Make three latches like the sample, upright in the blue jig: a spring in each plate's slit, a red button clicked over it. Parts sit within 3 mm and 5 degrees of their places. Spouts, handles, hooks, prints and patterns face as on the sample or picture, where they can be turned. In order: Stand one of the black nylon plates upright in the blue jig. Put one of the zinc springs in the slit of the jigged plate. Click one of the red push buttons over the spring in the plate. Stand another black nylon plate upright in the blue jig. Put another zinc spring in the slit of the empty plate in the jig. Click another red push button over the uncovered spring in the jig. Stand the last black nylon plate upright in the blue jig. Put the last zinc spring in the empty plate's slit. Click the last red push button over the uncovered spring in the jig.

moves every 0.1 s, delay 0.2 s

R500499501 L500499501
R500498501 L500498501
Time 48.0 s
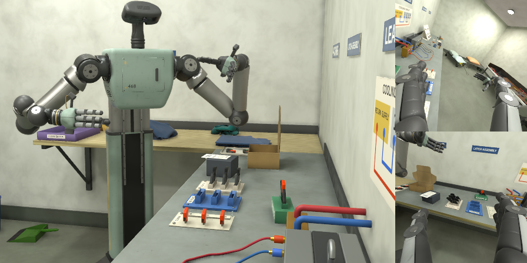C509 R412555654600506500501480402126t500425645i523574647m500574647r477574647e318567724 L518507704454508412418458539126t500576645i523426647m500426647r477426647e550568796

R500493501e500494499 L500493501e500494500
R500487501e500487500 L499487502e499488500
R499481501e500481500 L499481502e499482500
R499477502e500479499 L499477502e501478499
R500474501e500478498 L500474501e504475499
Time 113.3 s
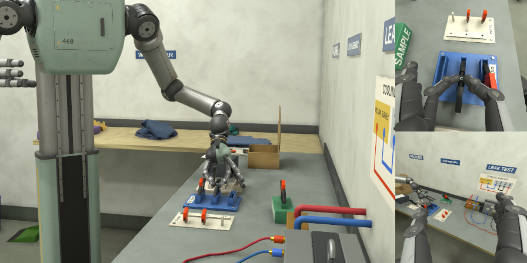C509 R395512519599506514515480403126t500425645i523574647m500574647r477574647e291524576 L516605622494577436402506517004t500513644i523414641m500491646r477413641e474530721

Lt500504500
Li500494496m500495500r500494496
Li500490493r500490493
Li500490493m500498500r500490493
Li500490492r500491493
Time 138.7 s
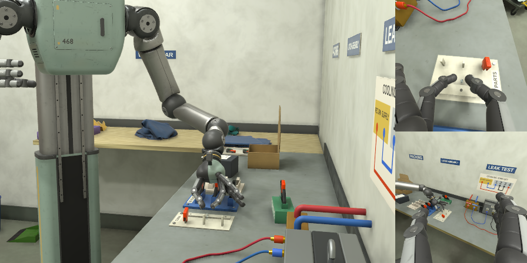C509 R395512519599506514515480403126t500425645i523574647m500574647r477574647e291524576 L507610577490571430402504518015t500517645i523397629m500484647r477397629e477545691

hold
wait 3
L501499502
hold
hold
hold
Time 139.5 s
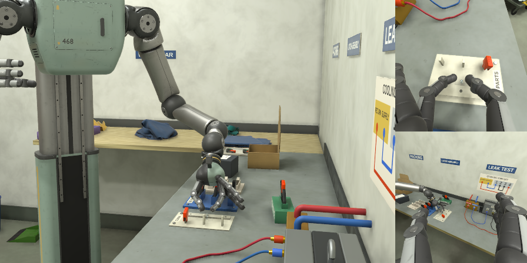C509 R395512519599506514515480403126t500425645i523574647m500574647r477574647e291524576 L507611577490571430402504518015t500517645i523397629m500484647r477397629e476545691

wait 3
L499504502
L498509502
L498510501
L500509500
L500507501
L500505501
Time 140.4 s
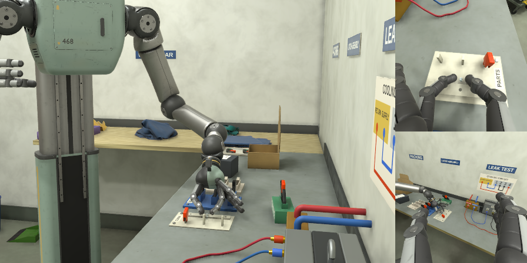C509 R395512519599506514515480403126t500425645i523574647m500574647r477574647e291524576 L507615577490571430402504518015t500517645i523397629m500484647r477397629e476546690

hold
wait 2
Lt500496500m500504500
Lt500495500m500505500
Lt500495500m500505500
Lt500494500m500505500
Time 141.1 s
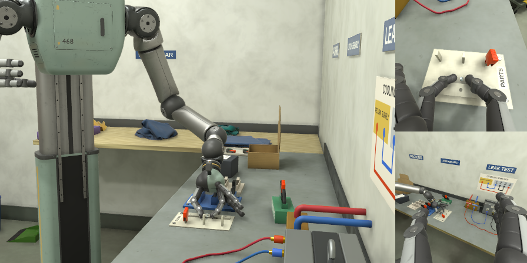C509 R395512519599506514515480403126t500425645i523574647m500574647r477574647e291524576 L507617577490571430402504518012t500516645i523397629m500486647r477397629e476546689

Lt500495500m500505500
Lt500495500m500505500
Lt500498499m500504498
Lt500495497i500504504m500508495r500503503
Li500506505m500509495r500506505
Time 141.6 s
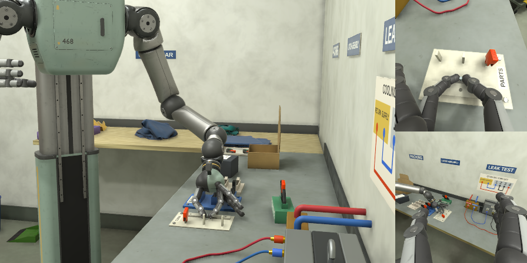C509 R395512519599506514515480403126t500425645i523574647m500574647r477574647e291524576 L507617577490571430402504518002t500510646i523397629m500490648r477397629e476546689

Lt500493497i500506505m500510496r500506505
L500496501i500506505m500509497r500506505
L500491501i500506505r500506505
L500483501t500494498i500507505r500506505
L500473501
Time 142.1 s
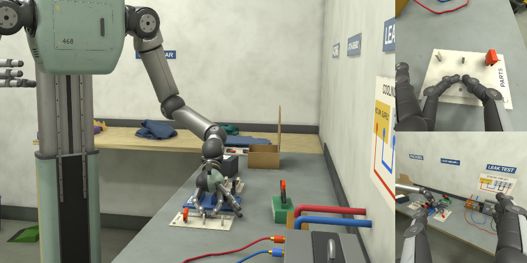C509 R395512519599506514515480403126t500425645i523574647m500574647r477574647e291524576 L507616577490571430402504518001t500510645i523404634m500491647r477403634e476546690

L504466509i500502501
L511463521i500503502
L519471533499500500500i500504502
L525485542
L528495547
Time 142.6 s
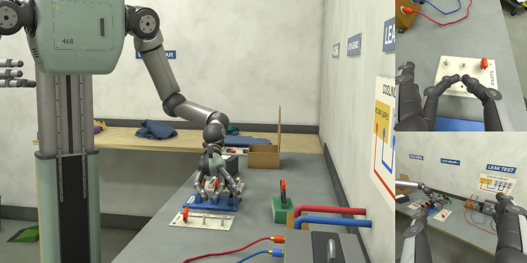C509 R395512519599506514515480403126t500425645i523574647m500574647r477574647e291524576 L510600583491571430402505517001t500510645i523410639m500491647r477409638e479542699

L529498548500499499500i500504502
L528500546
L526501544
L522502538
L515505528
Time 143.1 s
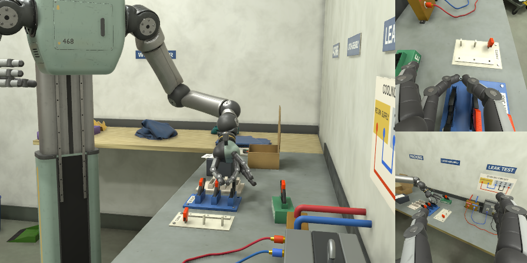C509 R395512520599506514515480403126t500425645i523574647m500574647r477574647e291524576 L525598608492571430401505516001t500510645i523416642m500491647r477409639e482533713

L509507517
L504506509
L501504503
hold
hold
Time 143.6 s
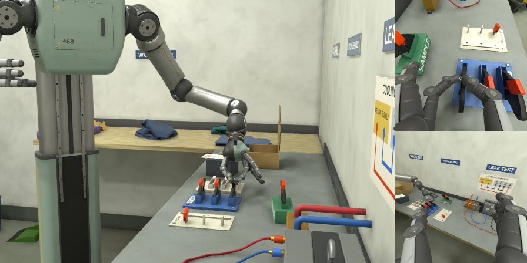C509 R395512519599506514515480403126t500425645i523574647m500574647r477574647e291524576 L531601619492570429401505516001t500510645i523417643m500491647r477409639e483530715

hold
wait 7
L499504501
L499507501
L499508501
L500506501
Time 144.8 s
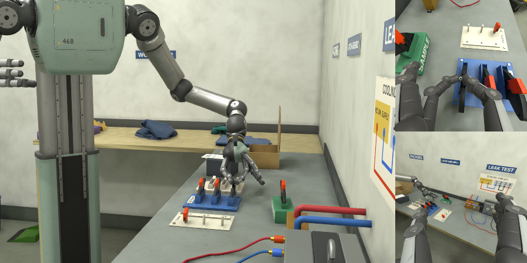C509 R395512520599506514515480403126t500425645i523574647m500574647r477574647e291524576 L531602618492571430401505516001t500510645i523417643m500491647r477409639e483531715

L499504501
hold
L497500501
L497499502
L496499502
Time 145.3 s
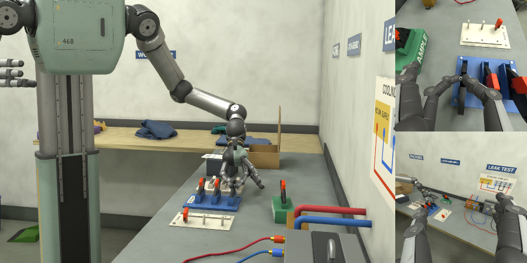C509 R395512519599506514515480403126t500425645i523574647m500574647r477574647e291524576 L531605619492570430401505516001t500510645i523417643m500491647r477409639e483531714

L497500501
L498501501
L499501501
hold
hold
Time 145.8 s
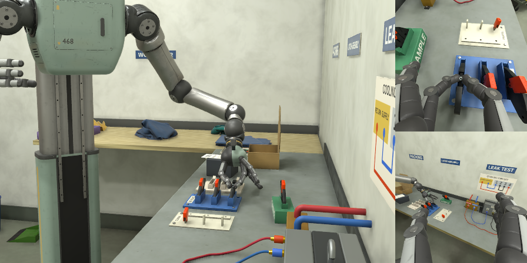C509 R395512519599506514515480403126t500425645i523574647m500574647r477574647e291524576 L529605619492571430401505516001t500510645i523417643m500491647r477409639e482532715

hold
Lt500497499m500505498
Lt500501500m500501500
Lm500499500
Lt500501500
Lt500501500m500499500
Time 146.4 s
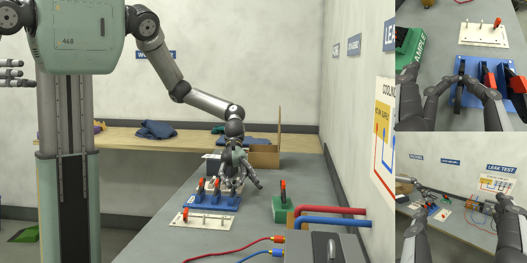C509 R395512519599506514515480403126t500425645i523574647m500574647r477574647e291524576 L529605619492571430401505516002t500511645i523417643m500490647r477409639e482532715

Lt500501500m500499500
Lt500506500i500499499m500495500r500499499
Li500490494m500494500r500494496
Li500485491m500496500r500493494
Li500485490r500491493
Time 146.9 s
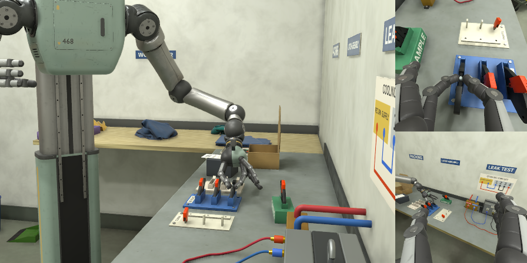C509 R395512519599506514515480403126t500425645i523574647m500574647r477574647e291524576 L529605619492571430401505516008t500514645i523417642m500487647r477409639e482532715

Li500489492r500493494
hold
Lr500498498
Li500497497r500497497
Li500498498
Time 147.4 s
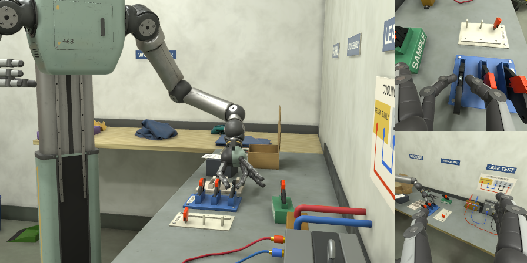C509 R395512519599506514515480403126t500425645i523574647m500574647r477574647e291524576 L529605619492571430401505516015t500517645i523400632m500484647r477401632e482532715

hold
Li500497497
L500497500t500501500m500499500
L499491500
L495485495
L487481486
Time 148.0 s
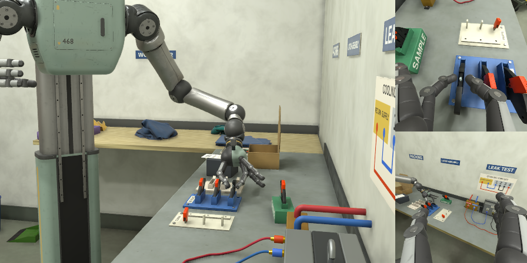C509 R395512519599506514515480403126t500425645i523574647m500574647r477574647e291524576 L529604619492571430401505516016t500518645i523400631m500484647r477401632e482531715

L479483475501500500500
L472491466502500500500
L469497461502500500500
L466499459502500500500
L467499460502500499500
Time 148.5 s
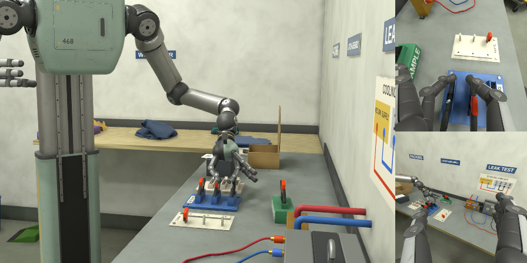C509 R395512519599506514515480403126t500425645i523574647m500574647r477574647e291524576 L518598604492572431401505516017t500518645i523400631m500483647r477400632e479535711

L467499460502501500500
L467499460502501500500
L468499460502500500500
L470502463502500500500
L473506466
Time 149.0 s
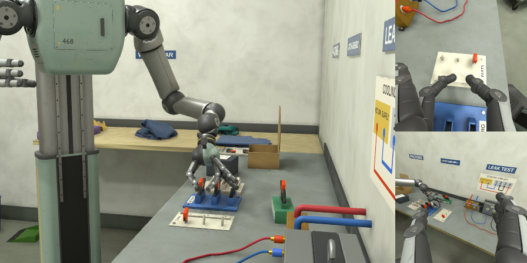C509 R395512519599506514515480403126t500425645i523574647m500574647r477574647e291524576 L500598582492575435402505517017t500518645i523400631m500483647r477400632e475544697

L478510474
L486512485500500500500
L493512494
L499508499
L500504501500500500500
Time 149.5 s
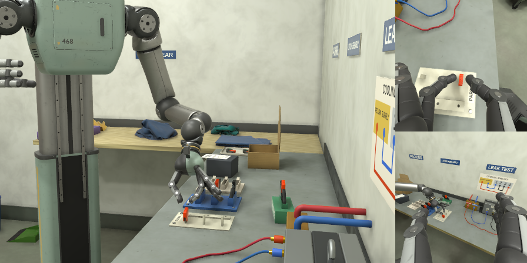C509 R395512519599506514515480403126t500425645i523574647m500574647r477574647e291524576 L491603569492576436402504518017t500518645i523400631m500483647r477400632e471548688

hold
L500500501
hold
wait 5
L502505501
L503510501
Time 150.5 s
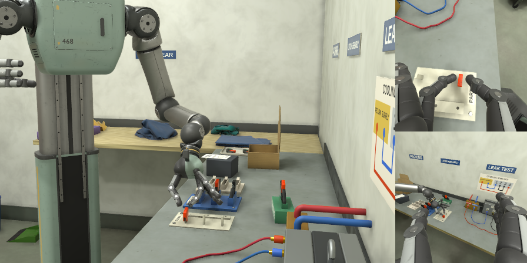C509 R395512519599506514515480403126t500425645i523574647m500574647r477574647e291524576 L491605569492576436402504518017t500518645i523400631m500483647r477400632e471548687

L502514501
L501515501
L499511501
L500506502
L500502502
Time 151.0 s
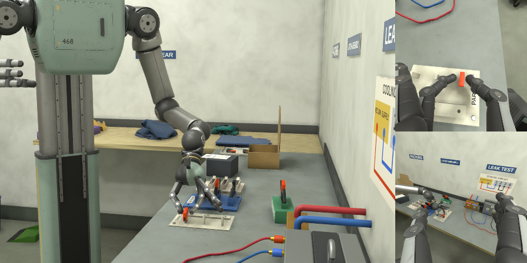C509 R395512519599506514515480403126t500425645i523574647m500574647r477574647e291524576 L491611569492576436402504518017t500518645i523400631m500483647r477400632e470548686

hold
hold
Lt500495500i500497498m500505500r500497497
Lt500494500m500506500
Lm500506500
Lt500494499m500506499
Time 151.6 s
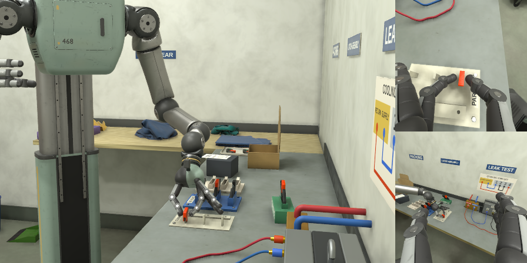C509 R395512519599506514515480403126t500425645i523574647m500574647r477574647e291524576 L491612569492576436402504518011t500515645i523399630m500486647r477401632e470548686

Lt500499499m500506499
Lt500493497m500510496r500497497
Lt500483491i500505504m500526486r500499499
Lt500472485i500506505m500538474r500502502
L500497501t500471482i500506505m500540470r500505504
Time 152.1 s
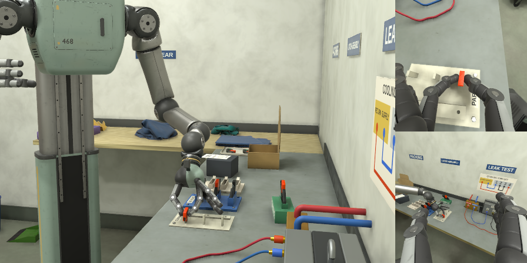C509 R395512519599506514515480403126t500425645i523574647m500574647r477574647e291524576 L491612569492576436402504518004t500513645i523398630m500491647r477402633e470548686

L500491501t500472483i500506505m500540471r500506504
L500483501i500506505r500506504
L500475501t500473484i500507505r500505504
L507473509i500507504r500507504
L519475521i500507504
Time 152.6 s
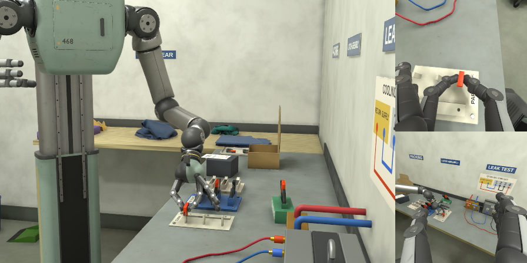C509 R395512519599506514515480403126t500425645i523574647m500574647r477574647e291524576 L491605569492576436402504518002t500511644i523407637m500491646r477409638e470548687

L529480531i500507504r500504502
L535487536i500507504r500505502
L537492538499500499500i500507504m500540470r500505502
L537494538
L535494537i500504502r500504502
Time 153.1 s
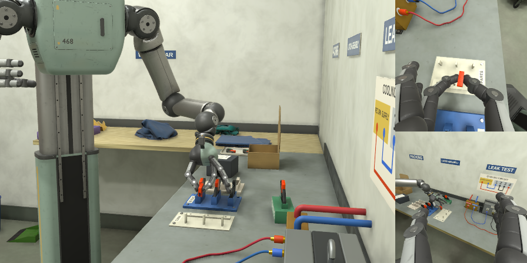C509 R395512519599506514515480403126t500425645i523574647m500574647r477574647e291524576 L507596585493576436402505517002t500511644i523418643m500491646r477418643e478542698

L537494538
L534497538
L529499536
L522503532
L512505525500500499500
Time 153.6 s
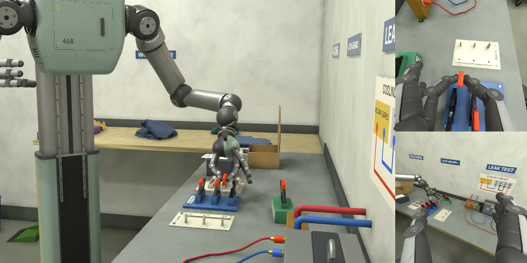C509 R395512519599506514515480403126t500425645i523574647m500574647r477574647e291524576 L525594605493576435402505517002t500511644i523421645m500491646r477422645e485534709

L505505517
L502503510
L501502505
hold
hold
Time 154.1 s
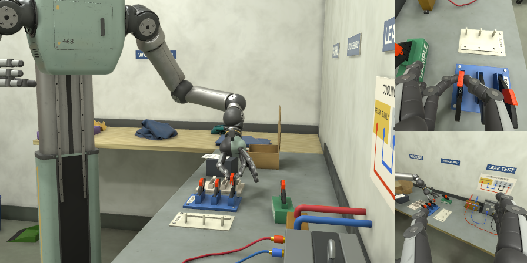C509 R395512519599506514515480403126t500425645i523574647m500574647r477574647e291524576 L528597613493576435402506517002t500511644i523421645m500491646r477422645e484532713

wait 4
L499500503500498499500
L499502506500497498500
L500503508
L501503508499499499500
L501504507
